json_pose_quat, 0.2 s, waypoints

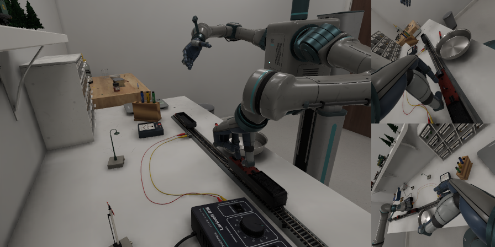R 455 3 282, -31 93 -20, 85 17 -50, 93, tips 15 -10 122, 21 103 119, 4 105 123, -13 105 119, -28 101 98. L 400 471 70, 1 -3 -100, -35 93 -3, 16, tips 15 -11 112, 21 -46 117, 7 -37 87, -9 -32 78, -19 -32 70. Camera 523 945 364, 0 -92 -38, -100 3 -5
{"right": {"position": [0.455, 0.003, 0.282], "rotation": [0.593, -0.604, -0.485, -0.219], "gripper": 0.093, "thumb": [0.015, -0.010, 0.122], "index": [0.021, 0.103, 0.119], "middle": [0.004, 0.105, 0.123], "ring": [-0.013, 0.105, 0.119], "little": [-0.028, 0.101, 0.098]}, "left": {"position": [0.400, 0.471, 0.070], "rotation": [0.002, -0.180, 0.983, -0.017], "gripper": 0.016, "thumb": [0.015, -0.011, 0.112], "index": [0.021, -0.046, 0.117], "middle": [0.007, -0.037, 0.087], "ring": [-0.009, -0.032, 0.078], "little": [-0.019, -0.032, 0.070]}}

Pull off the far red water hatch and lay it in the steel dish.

{"left": {"position": [0.400, 0.470, 0.069], "gripper": 0.015, "thumb": [0.015, -0.011, 0.113], "index": [0.020, -0.046, 0.117], "middle": [0.006, -0.036, 0.086], "ring": [-0.009, -0.032, 0.077], "little": [-0.018, -0.033, 0.071]}}
